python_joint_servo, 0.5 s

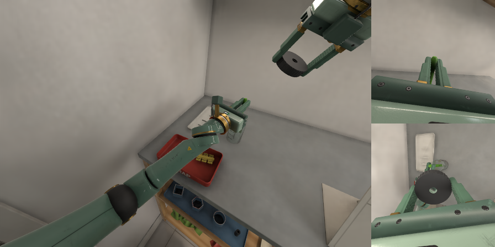R joints 147 45 -111 88 -88 92 -153, 561 -225 347, 36 27 -89, -17 -92 -35, 69. L joints 52 -6 -47 82 -4 -19 -141, 628 -168 190, 71 -68 17, -69 -72 0, 12. Torso joints 264. Base. Camera 182 7 449, 77 7 -64, 9 -100 0
right.servo_j([2.559, 0.786, -1.934, 1.534, -1.540, 1.613, -2.666])
right.gripper.move(0.069)
left.servo_j([0.909, -0.106, -0.826, 1.428, -0.064, -0.324, -2.469])
left.gripper.move(0.012)
torso.move(0.264)
base.move(0.000, 0.000, 0.000)

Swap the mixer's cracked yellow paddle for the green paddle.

right.gripper.move(0.059)
left.servo_j([0.887, -0.110, -0.821, 1.406, -0.098, -0.284, -2.475])
left.gripper.move(0.000)
